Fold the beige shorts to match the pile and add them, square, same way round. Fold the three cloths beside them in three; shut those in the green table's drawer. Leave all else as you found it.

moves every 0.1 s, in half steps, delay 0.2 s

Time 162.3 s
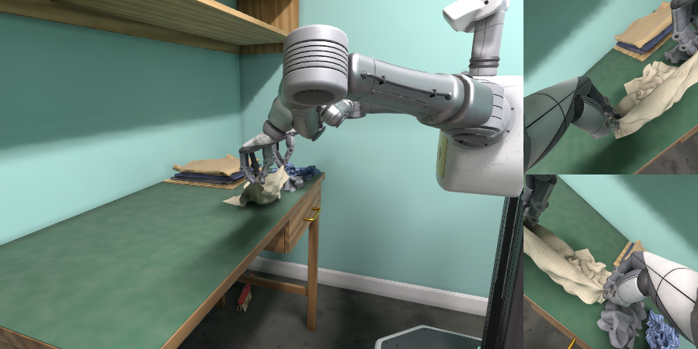C514 R515565542500600500403500523000t518547634i525560634m508554636r489552631e592520610 L495565492500600500587500451000t516462634i525450634m506450635r489448631e522493392

R493436497504502512500t506541475 L491436494505498511500t506456476
R492430496505502514500t506541475 L491430494506498513500t506456476
R492432496505502514500t506541475e494462495 L491432494506498513500t506456476
R490432497505502514500t506541475 L489432495506498513500t506456476e515474487
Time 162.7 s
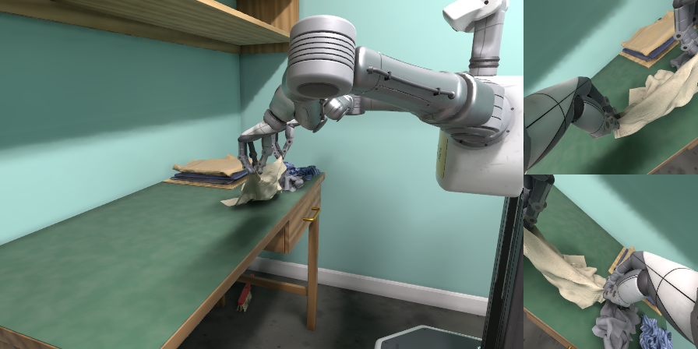C514 R514555541493600501403493524000t518547634i525560634m507554636r489552631e591516610 L493555491494600503588507452000t516462634i525450634m506450635r489448631e524490389

R492432499505502514500t506541475 L489430495506498513500t506456476
R492430499503502515500t506541475 L491430494506498513500t506456476
R492430496503502515500t506541475 L491432494506498513500t506456476
R490432497505502514500t506541475 L491432494506498513500t506456476
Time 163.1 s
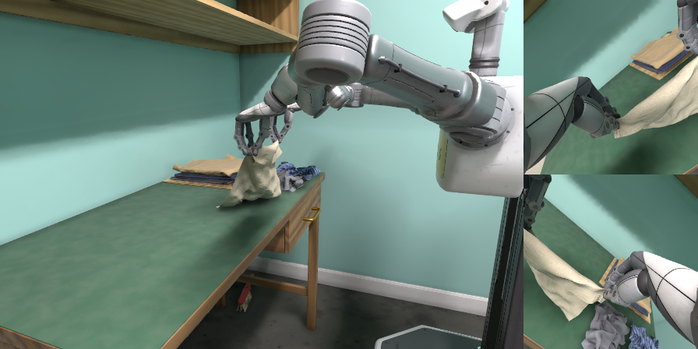C514 R511542541484599505405483525000t518547634i524560634m507554636r489552631e590508608 L490541490485599507587517454000t516462634i525450634m506450635r489448631e527485386

R490432497505502514500t506541475 L489432495506498513500t506456476
R492434496503502515500t506541475 L491432494506498513500t506456476
R492432496503502515500t506541475 L492430496508498514500t506456476e513480494
R492432496505502514500t506541475 L491432494508496514500t506456476
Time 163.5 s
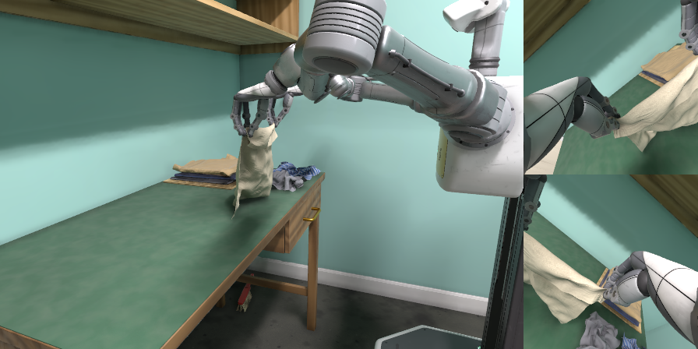C514 R508528540474596508407473526000t518547634i524560634m507554636r489552631e589502607 L487528489476597511586526456000t516462634i525450634m506450635r489448631e531481383

R492432496505502514500t506541475e496464488 L491434494506496513500t506456476
R493440497504502512500t506541475 L492442496505498511500t506456476
R494450499502502510500t506541475 L493448497504500509500t506456476
R497460500501502509500t506541475 L496458498504500509500t506456476
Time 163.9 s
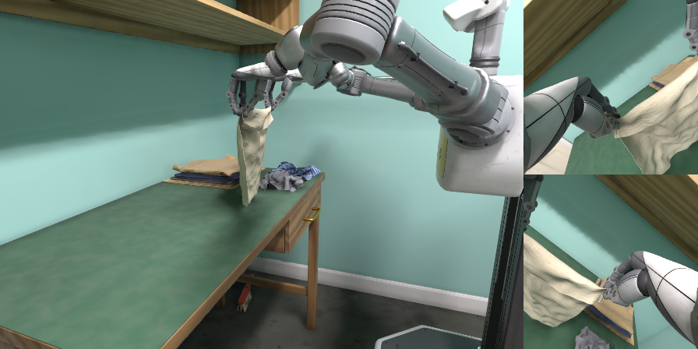C514 R506514539465593511411464526000t518547634i524560634m507554636r489552631e588496604 L484514488467593516584536460000t516462634i525450634m506450635r489448631e533478380

R499472498502502506500t506541475 L499470498t506456476
R500484500t506541475 L500484500502498503500t506456476
Rt506541475 Lt506456476
Rt506541475 Lt506456476
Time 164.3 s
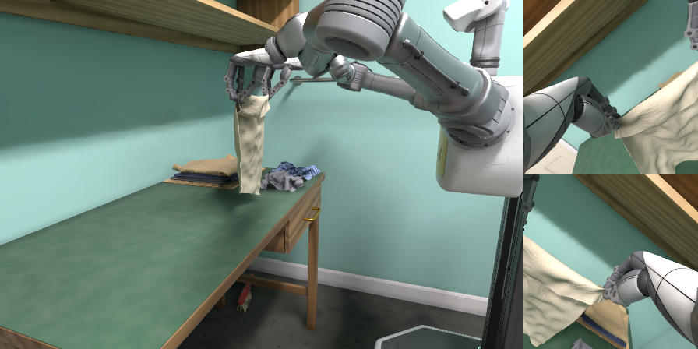C514 R504506539460591513413458527000t518547634i524560634m507554636r489552631e587492603 L483506488462591518582542461000t516462634i525450635m506450635r489448631e535476379

Rt506541475 Lt506456476
Rt506541475 Lt506456476
Rt506541475 Lt506456476
Rt506541475 L506496501t506456476
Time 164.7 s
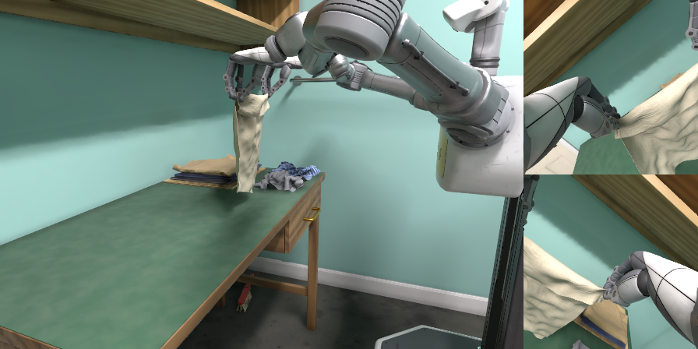C514 R504505539460591513413458527000t518547634i524560634m507554636r489552631e587491603 L482505488462591518582542462000t516462634i525450635m506450635r489448631e535476379

R504498502t506541475 Lt506456476
Rt506541475 Lt506456476
Rt506541475 L504498502t506456476
Rt506541475 Lt506456476
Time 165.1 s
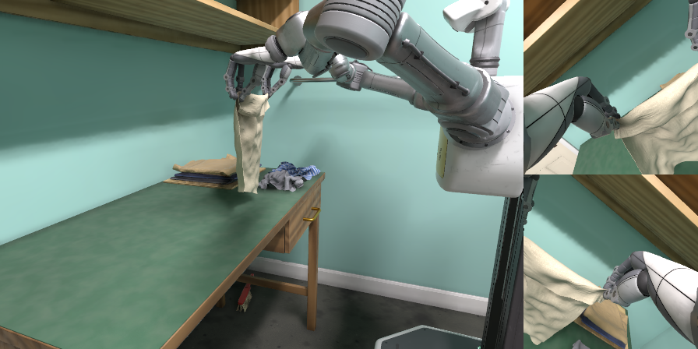C514 R504505539460591513413458527000t518547634i524560634m507554636r489552631e587491603 L483505488462591518582542462000t516462634i525450635m506450635r489448631e535476379

Rt506541475 Lt506456476
Rt506541475 Lt506456476
Rt506541475 Lt506456476
Rt506541475 Lt506456476
